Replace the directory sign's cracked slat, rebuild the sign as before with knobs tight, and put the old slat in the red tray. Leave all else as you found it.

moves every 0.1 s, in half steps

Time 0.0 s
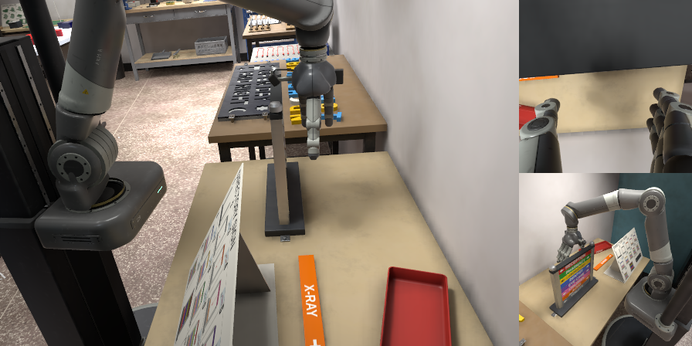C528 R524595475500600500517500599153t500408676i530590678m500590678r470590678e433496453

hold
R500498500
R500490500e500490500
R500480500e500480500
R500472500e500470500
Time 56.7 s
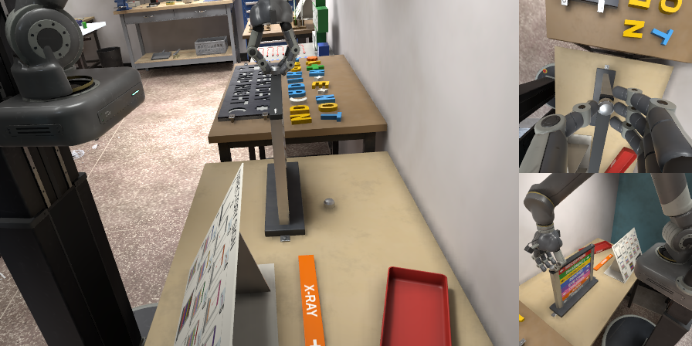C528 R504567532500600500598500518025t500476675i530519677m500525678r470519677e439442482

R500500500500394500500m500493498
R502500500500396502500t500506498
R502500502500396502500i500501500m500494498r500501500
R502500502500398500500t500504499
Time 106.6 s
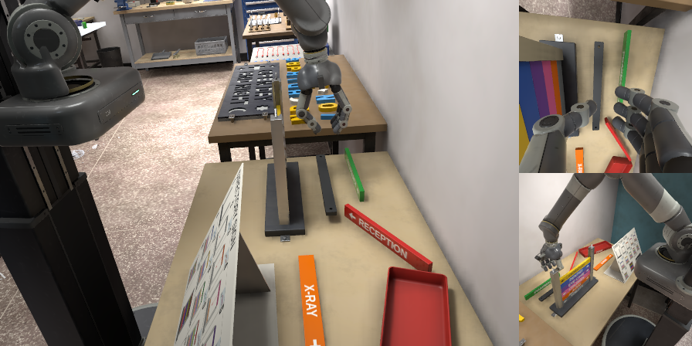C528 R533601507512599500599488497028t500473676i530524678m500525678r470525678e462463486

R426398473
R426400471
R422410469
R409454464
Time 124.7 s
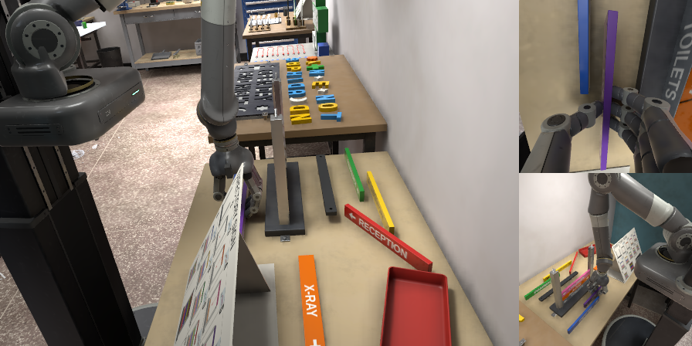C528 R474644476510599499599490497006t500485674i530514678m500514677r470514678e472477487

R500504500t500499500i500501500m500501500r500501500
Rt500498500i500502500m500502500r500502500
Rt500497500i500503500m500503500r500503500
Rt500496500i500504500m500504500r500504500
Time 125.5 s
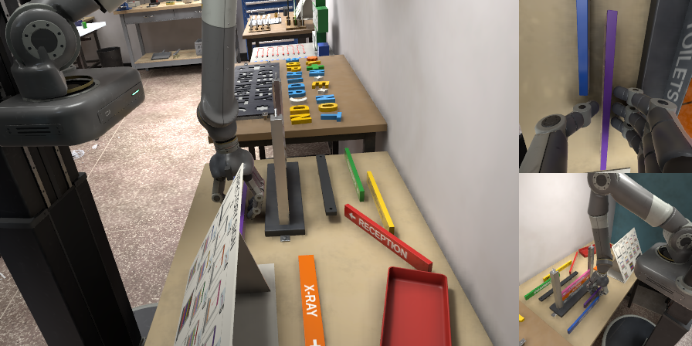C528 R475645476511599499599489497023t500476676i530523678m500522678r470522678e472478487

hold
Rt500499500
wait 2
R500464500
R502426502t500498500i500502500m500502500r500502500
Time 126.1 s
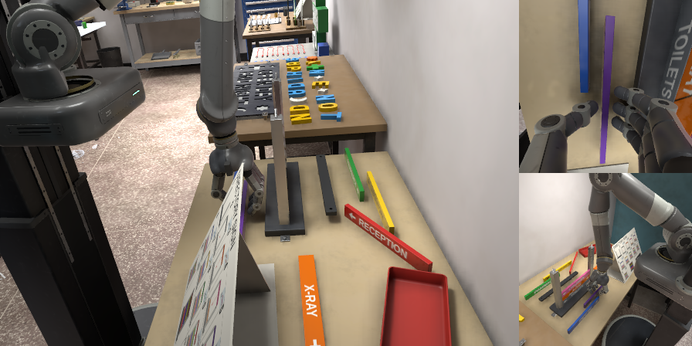C528 R475640476511599499599489497025t500475676i530523678m500523678r470523678e471475486

R513402517
R526392534
R543392547
R560404554
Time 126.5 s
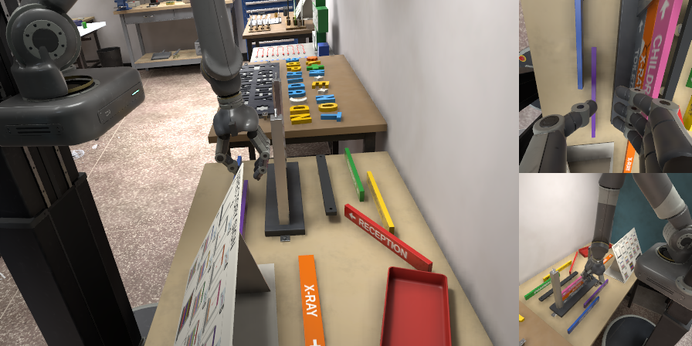C528 R482617484511599500599489497028t500474676i530525678m500525678r470525678e455453481

R584436556
R602474557
R587518544
R556548526t500504500i500496500m500496500r500496500
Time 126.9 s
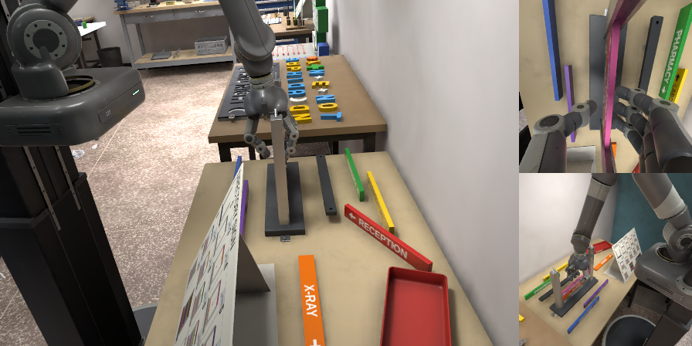C528 R500614495510600499599490497028t500473676i530525678m500525678r470525678e455453481

R525554510t500504499i500498499m500498499r500498499
R506544502502500498500t500512496i500494498m500493498r500494498
R498524500t500504500i500494500m500495500r500494500
R498508500t500503501i500491501m500492501r500491501
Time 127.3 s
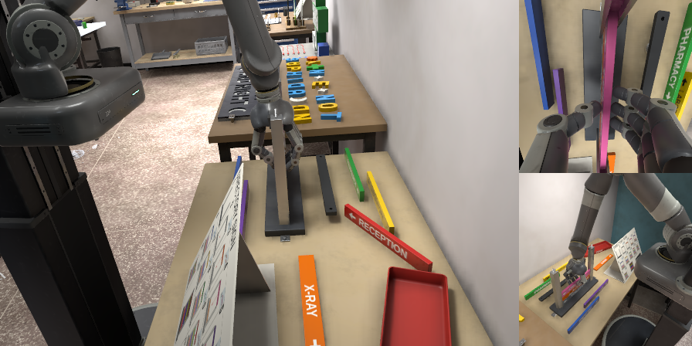C528 R502622496510599499599490497015t500481674i530519677m500519677r470519677e462461484

Rt500500502i500497501m500497501r500498501
Rt500502501i500496500m500496500r500496500
Rt500504501i500500499m500497500r500497500
Rt500506498i500496499m500496499r500496499
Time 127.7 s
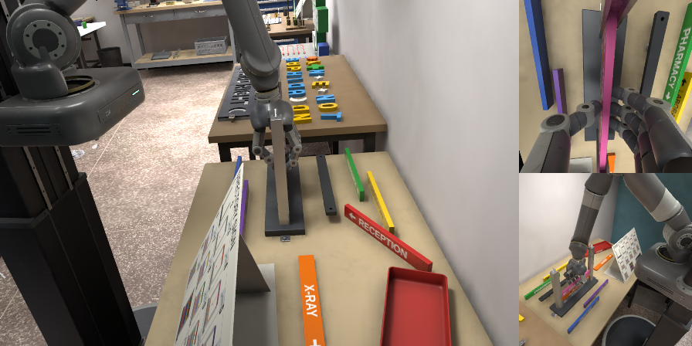C528 R502622496511599500599489497010t500482676i530516678m500515678r470515678e462461484

Rt500516492i500491496m500490496r500491496
R500494500t500526485i500484494m500485493r500485493
R500460500t500524487i500486495r500486494
R500422500t500524487i500486495
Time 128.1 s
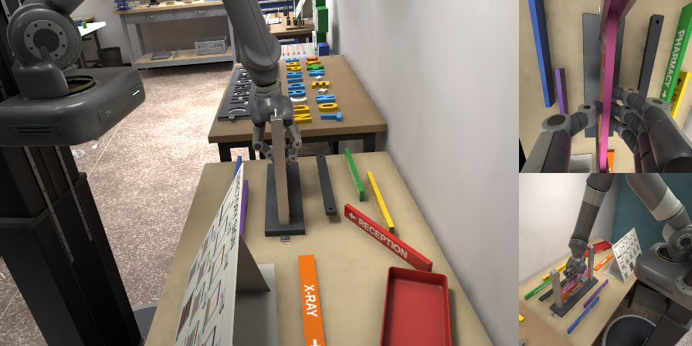C528 R503616496511599500599489497006t500485674i530514677m500514677r470514677e460458483

R498398498t500526486i500485494m500485494r500485494
R498388498
R500382500
R500382500
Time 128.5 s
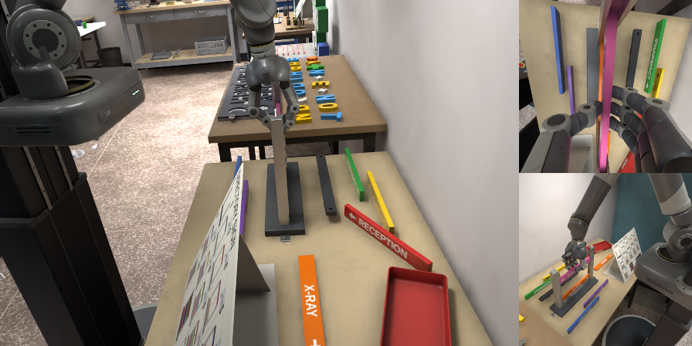C528 R502591496511599500599489497006t500485674i530514677m500514677r470514677e444443475

R500382500
R500384500
R500396500
R500416500
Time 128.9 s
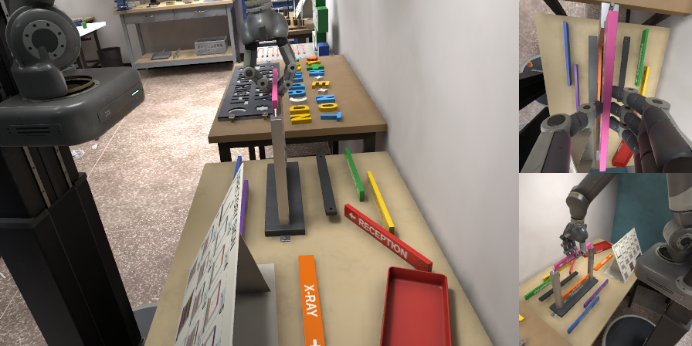C528 R502567495511599500599489497006t500485674i530514677m500514677r470514677e428433467

R500452500
hold
R502500500
hold
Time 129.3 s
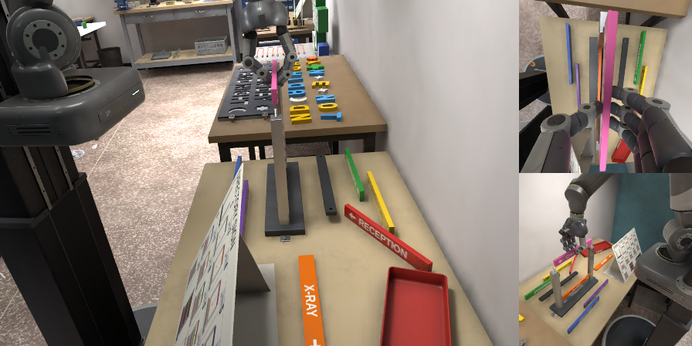C528 R502564496511599500599489497006t500485674i530514677m500514677r470514677e425431465

R496504500
R475526510t500525487
R449550520
R430570525
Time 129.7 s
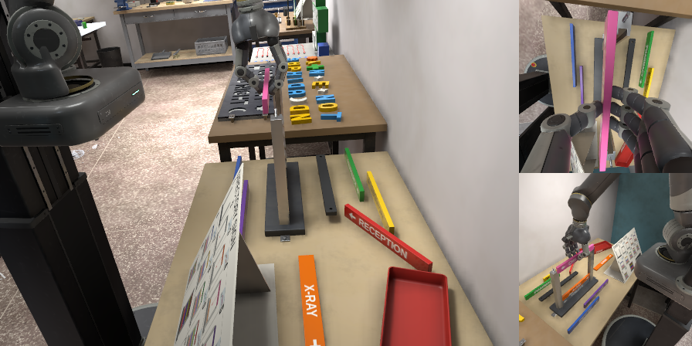C528 R495571498511599500599489497006t500485674i530514677m500514677r470514677e425432467

R418580528
R416582528
R416584530
R420586532
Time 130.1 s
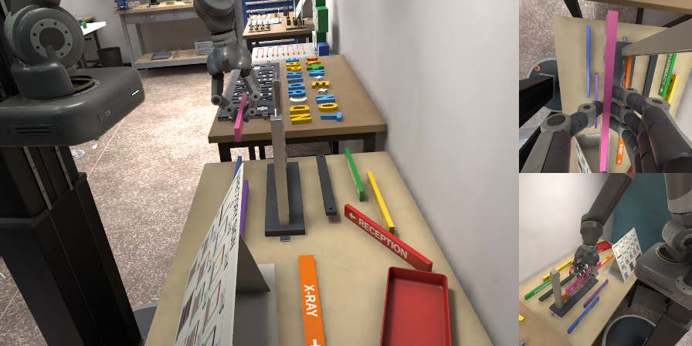C528 R476590505511599499599489497006t500485674i530514677m500514677r470514677e428435476

R422588534
R426590533
R428592533
R432594535
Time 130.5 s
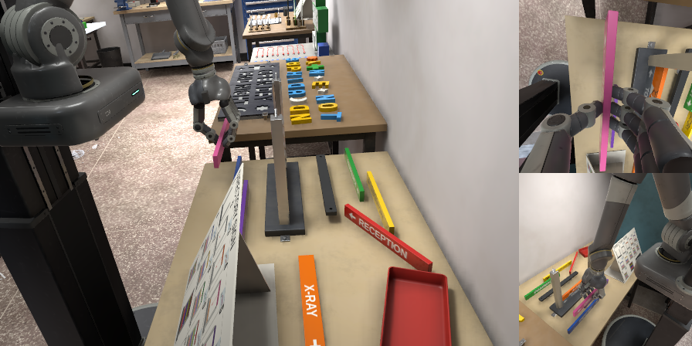C528 R460611512511599499599489497006t500485674i530514677m500514677r470514677e431445496

R436596537
R446600530
R458602523
R477594514
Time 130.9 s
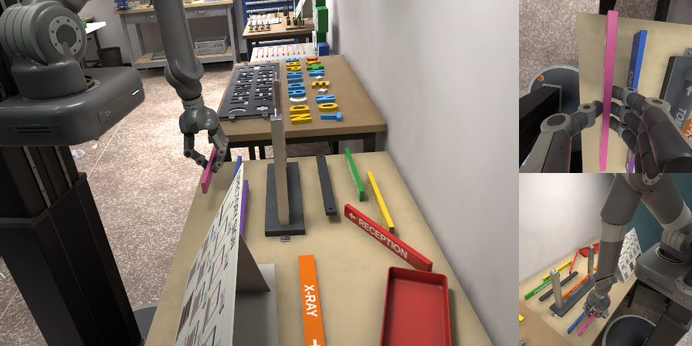C528 R450631518511599499599489497006t500485674i530514677m500514677r470514677e431464518

R492582505
R500558498
R500534498t500519491i500489496m500488496r500489496
R500514500t500506498i500496499m500496499r500496499
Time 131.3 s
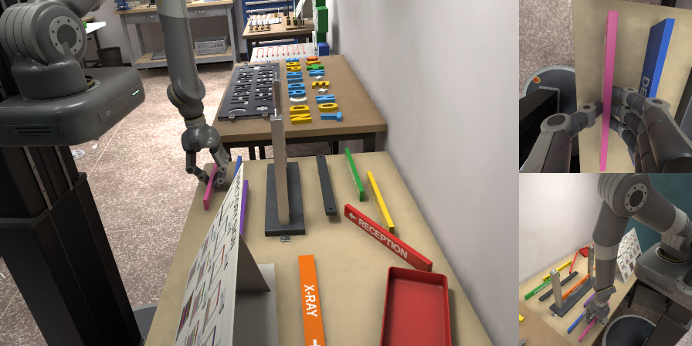C528 R449645519511599499599489497006t500485675i530514677m500514678r470514677e434477526

R500504500t500499500i500501500m500501500r500501500
Rt500498500i500502500m500502500r500502500
Rt500497500i500504500m500503500r500503500
Rt500497500i500504500m500504500r500504500
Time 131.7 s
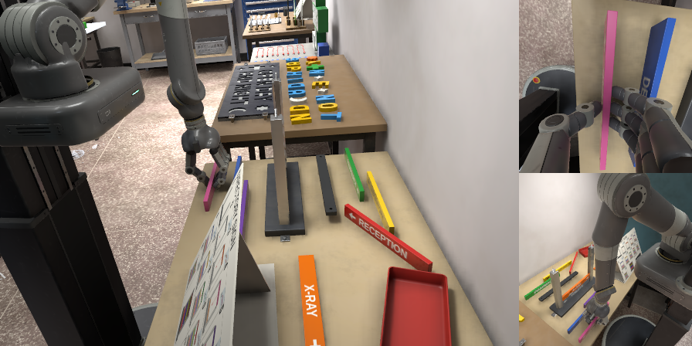C528 R449645519511599500599489497012t500481675i530517678m500516678r470516678e435478526

Rt500493500i500506500m500507500r500506500
Rt500495500i500505500
Rt500496500r500504500
hold
hold
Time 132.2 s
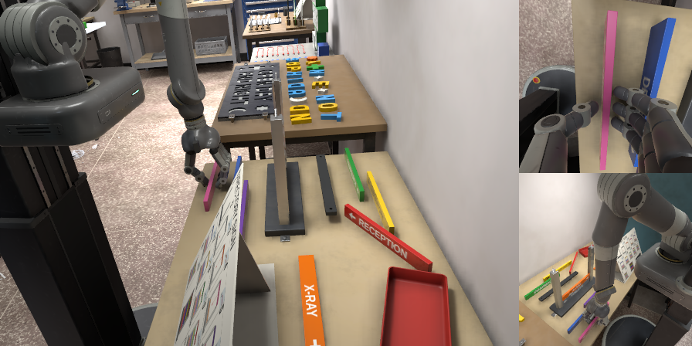C528 R449645519511599500599489497024t500476675i530522678m500523678r470522678e435478526

hold
R500466500
R506430496t500498500i500502500m500502500r500502500
R537416477
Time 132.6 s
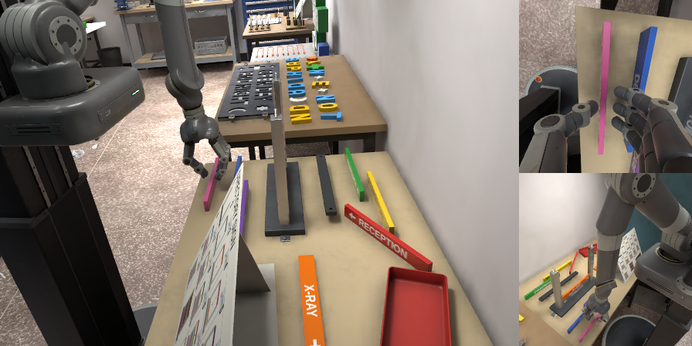C528 R450635518511599500599489497025t500475675i530523678m500523678r470523678e433470522

R569422459
R595434449
R606444444
R612460446
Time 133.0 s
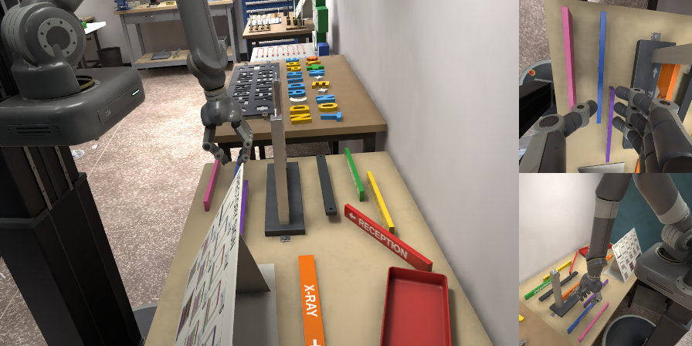C528 R472621507511599500599489497028t500474675i530524678m500525678r470524678e443456502

R619476452
R623490455
R617502458
R590526468
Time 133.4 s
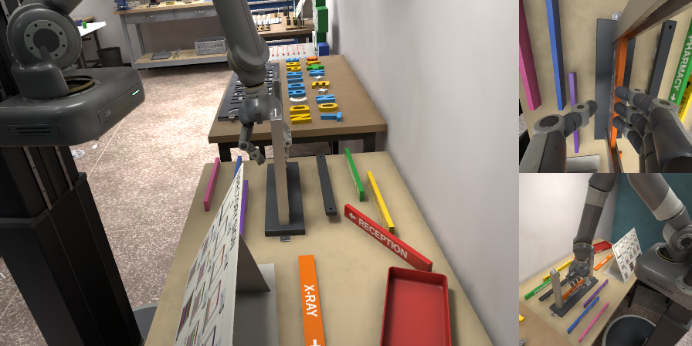C528 R498620497510599500599490497028t500474675i530524678m500525678r470524678e458457484

R557550480t500503500i500497500m500496500r500496500
R526556492i500499500m500498500r500498500
R506546500t500511496i500494498m500493498r500494498
R498524500t500505500i500494500m500495500r500496500
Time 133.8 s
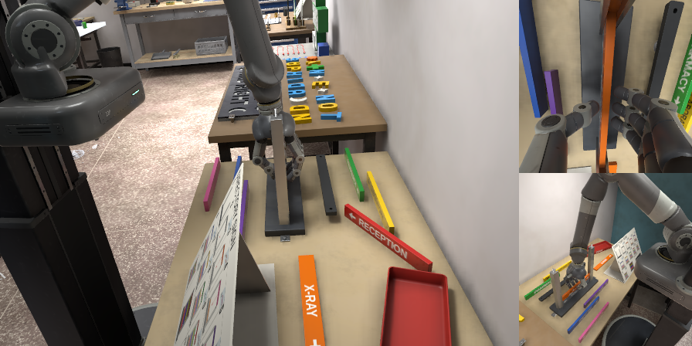C528 R503630496510600500599490497022t500477675i530522677m500522678r470522678e467467484

Rt500503501i500491501
Ri500498501m500497501r500498501
Rt500502501i500496500m500496500r500496500
Rt500504500i500497500m500495500r500496500
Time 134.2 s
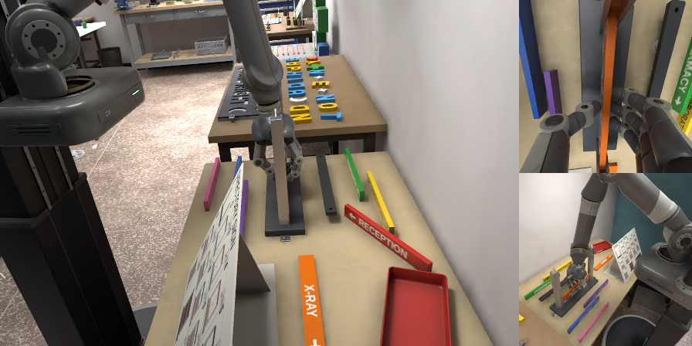C528 R502631495511599500599489497012t500481676i530516678m500516678r470517678e467468484

Rt500504500r500496500
Rt500506498i500497499m500497499r500498499
Rt500517492i500491496m500491496r500492497
Rt500527485i500485493m500485493r500487494
R500494500t500525487i500486494m500487494r500488495
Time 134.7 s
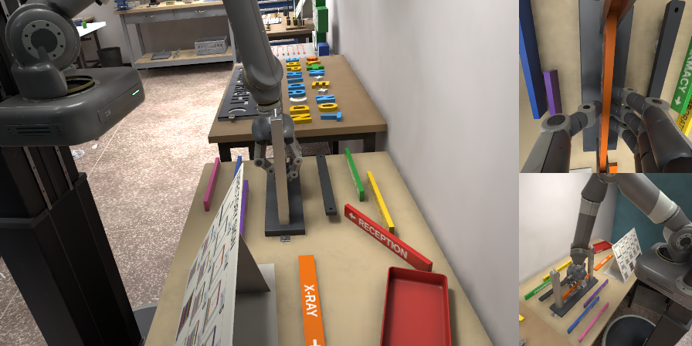C528 R502631495511599500599489497006t500484674i530514677m500514677r470514677e467468485

R500464500t500526487i500485494m500485494r500487495
R500428500t500528485i500484493m500484493r500486494
R498404498i500483493r500485494e455428455
R498394498e446426450
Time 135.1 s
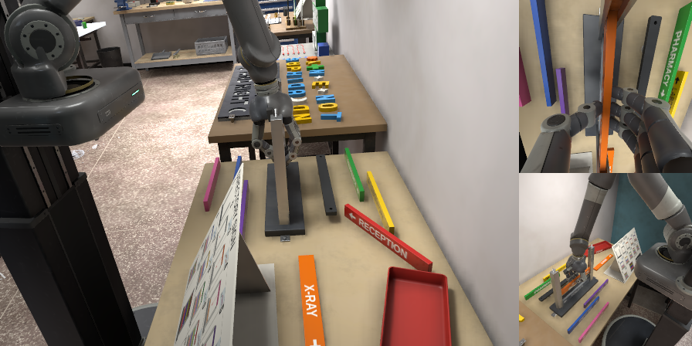C528 R502614496511599500599489497006t500485674i530514677m500514677r470514677e460457479

R500390500e440428450
R500390502
R500390500
R500388498
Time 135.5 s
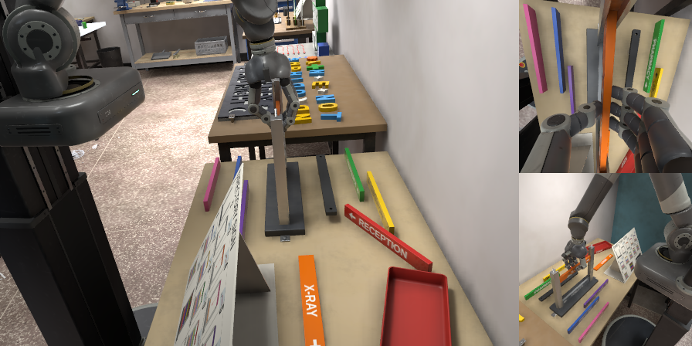C528 R502590496511599500599489497006t500485674i530513677m500513677r470514677e446442469

R500388500
R500392500
R500404500
R500420500
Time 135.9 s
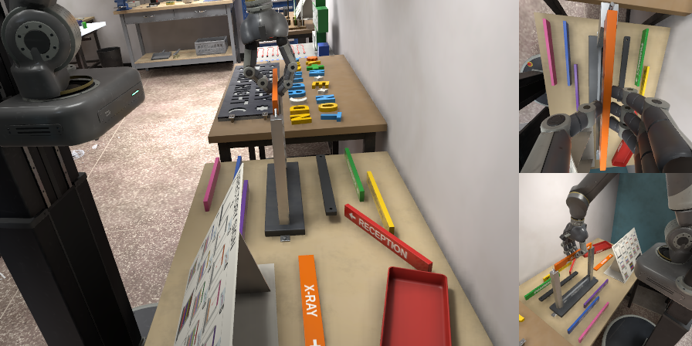C528 R502567495511599500599489497006t500485674i530513677m500513677r470514677e431433462

R500454502
R502486502
R502500500
Rt500527486i500484493r500486495
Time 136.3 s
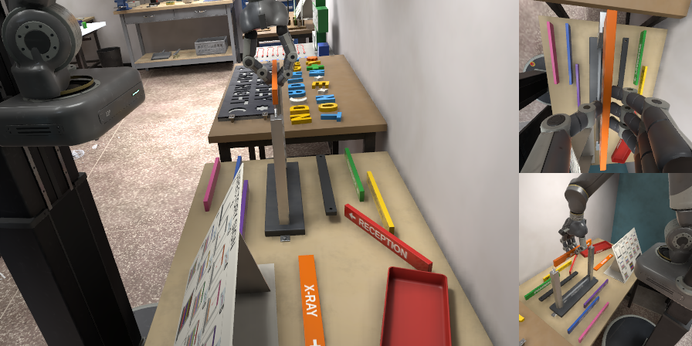C528 R502564496511599500599489497006t500485674i530513677m500513677r470514677e427432461

R502498494
R514492465500502500500
R527486434500504500500
R538482407500506500500
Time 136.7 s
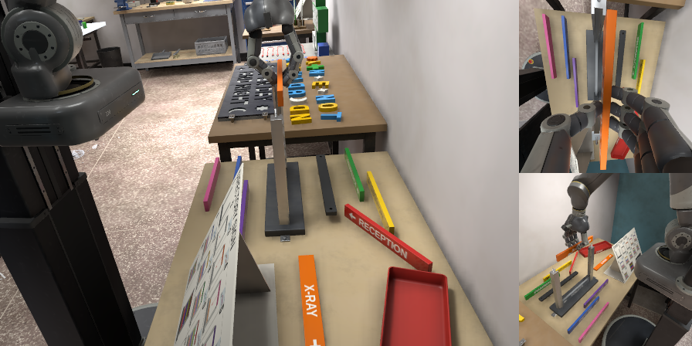C528 R506561486511599499599489495006t500485674i530513677m500513677r470514677e427431458

R542482391500508500500
R546492386500508500500
R546506386500506500500t500526487m500485494
R546524388500506500500
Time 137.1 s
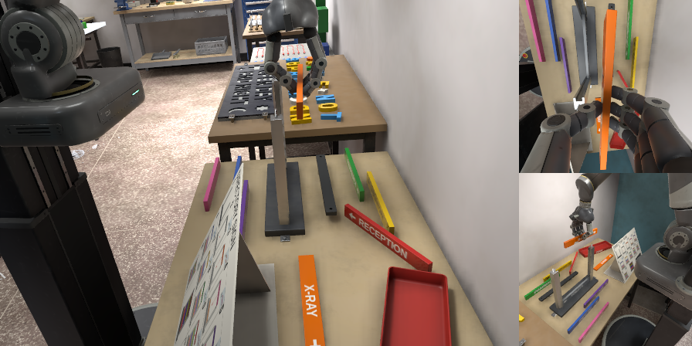C528 R517561461510599499599489490006t500485674i530513677m500513677r470514677e430432452

R544538391498508500500
R543550397498508500500
R541560401500508498500
R539564403500506498500
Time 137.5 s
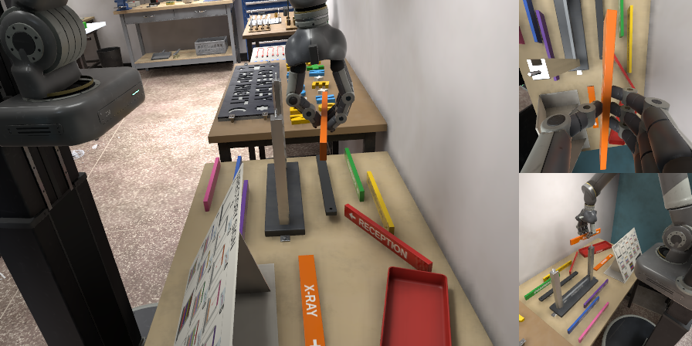C528 R526573438510600499598490484006t500484674i530513677m500513677r470514677e443438445

R537564401500506498500
R539566403498508498500
R539566403498508498500
R539566405500506498500
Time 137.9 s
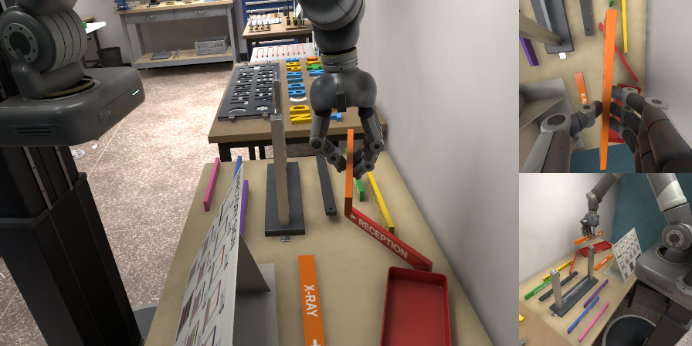C528 R535588416510600498597490479006t500484674i530513677m500513677r470514677e456449435

R539564403500506498500
R539564403500506498500
R539566405500506498500
R541566405498508498500
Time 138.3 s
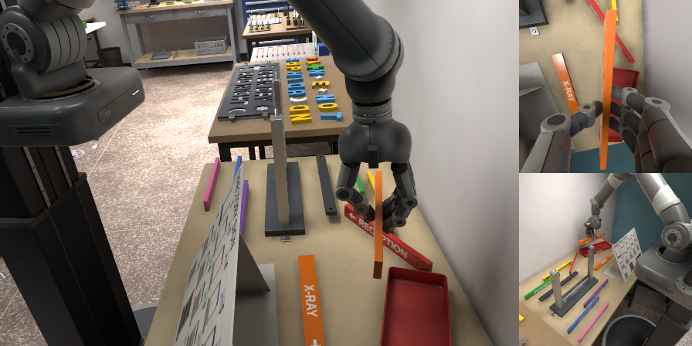C528 R543602394509600498596491474006t500484674i530513677m500513677r470514677e467465422

R541564403498508498500t500525488i500485494r500487495
R539564403500506498500
R539566405500506496500
R538570413498506496500
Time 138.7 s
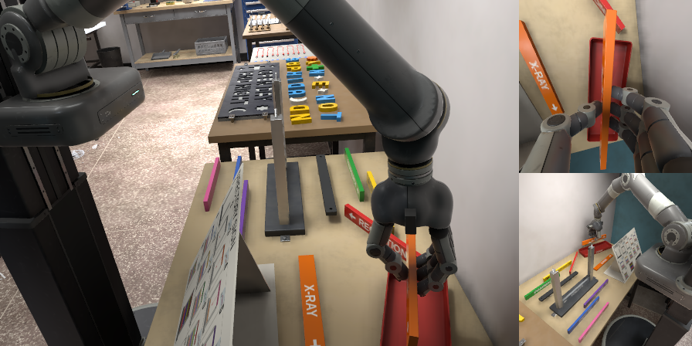C528 R552617373509600497595490469006t500484675i530513677m500513677r470514677e475485410

R533572426498506498500
R521568454
R511558483
R504532500t500524488i500486494m500486494
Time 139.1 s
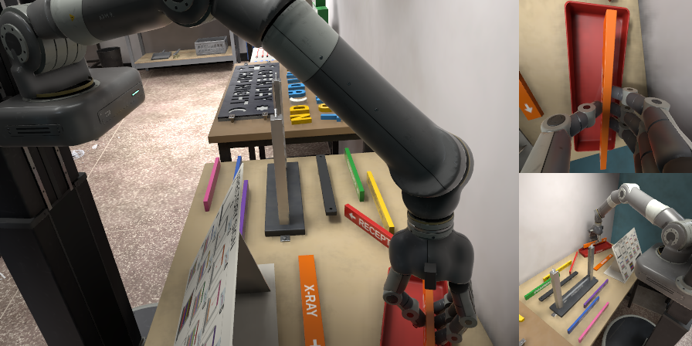C528 R555631364509600497594490467006t500484675i530513677m500513677r470514677e478504404

hold
R502498502
hold
R500502502500500498500
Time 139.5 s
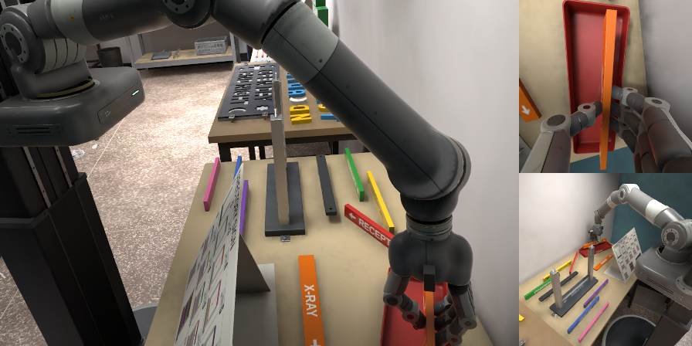C528 R556631364510599496594489467006t500484675i530513677m500513677r470514677e478505404

R492516505500498498500
R486534505500496498500
R490544503500496500500
R496544500
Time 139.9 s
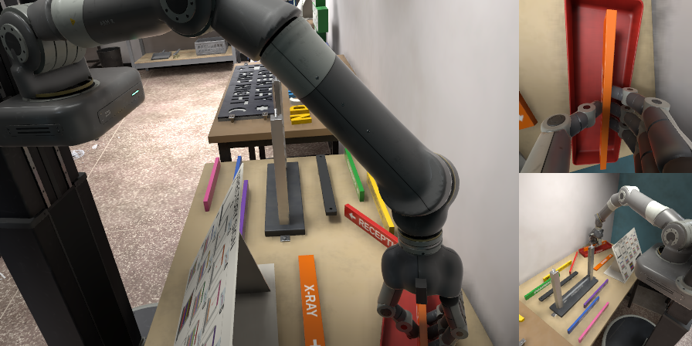C528 R554638365511599497595489469006t500484675i530513677m500513677r470514677e478507403

R500538500
R500526500t500518492i500489496m500489496r500491496
R500512500t500506498i500496499m500496499r500497499
R500504500t500499500i500501500m500501500r500501500
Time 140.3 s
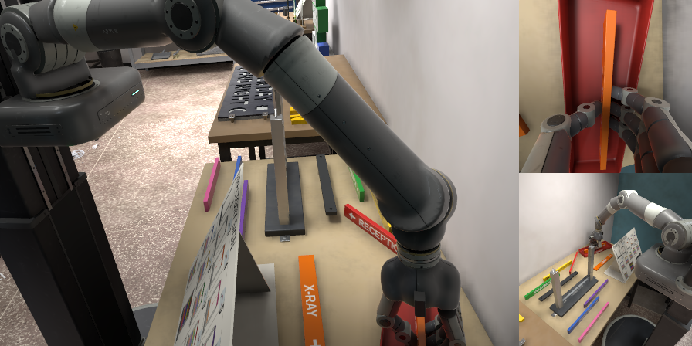C528 R554644365511599497595489470007t500484675i530514678m500514678r470514677e479513403

Rt500498500i500502500m500502500r500502500
Rt500497500i500503500m500503500r500503500
Rt500497500i500503500m500503500r500503500
hold
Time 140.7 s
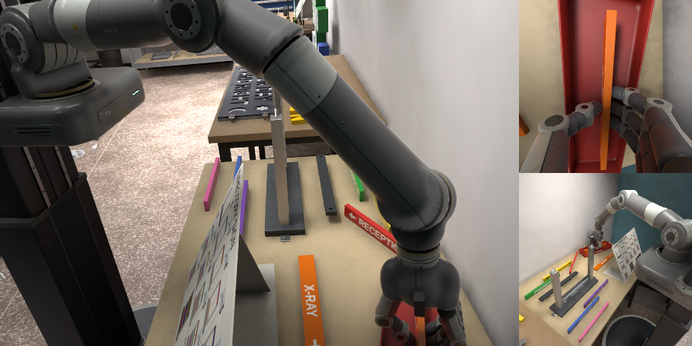C528 R554644365511599496595489470014t500480675i530517678m500517678r470517677e479513403

Rt500499500r500503500
hold
hold
Rr500502500
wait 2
R500464500r500502501
